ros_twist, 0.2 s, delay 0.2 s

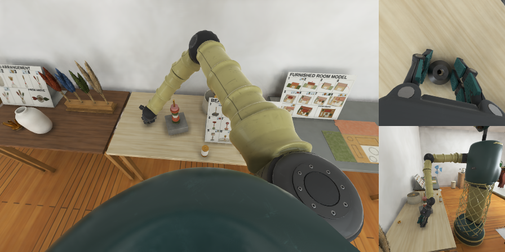R 855 -127 29, 53 2 -85, 4 -100 0, 51. Base. Head -30 55. Camera 113 -37 917, 50 -29 -82, -50 -87 0

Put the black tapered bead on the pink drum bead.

twist: {linear: {x: -0.061, y: -0.014, z: 0.159}, angular: {x: 0.00, y: -0.01, z: -0.02}}
gripper: {position: 0.044}
cmd_vel: {linear: {x: 0.000, y: 0.000}, angular: {z: 0.00}}
head: {pan: 0.00, tilt: 0.00}
